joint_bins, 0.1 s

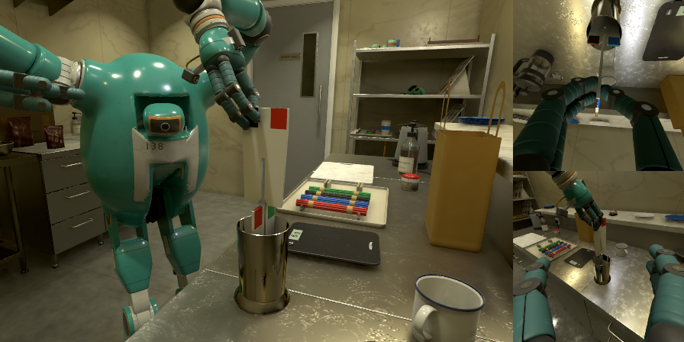R joints -49 133 28 84 43 66 150, 506 -297 351, 39 91 -15, 92 -39 -1, 126, tips 0 -75 146, 12 74 147, -12 74 147. L joints 124 20 -93 59 91 -82 0, 598 -46 319, 48 16 -86, -41 91 -6, 0, tips 0 9 145, 12 -7 147, -12 -8 146. Torso joints 481. Base. Camera 1012 -350 350, -77 59 -23, 61 80 1

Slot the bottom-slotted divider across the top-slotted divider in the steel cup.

127 129 128 128 128 128 128 255 128 128 128 128 128 128 128 128 128 125 127 122 131 128 134 132 0 128 128 128 128 128 128 128 128 128 128 128 128 128
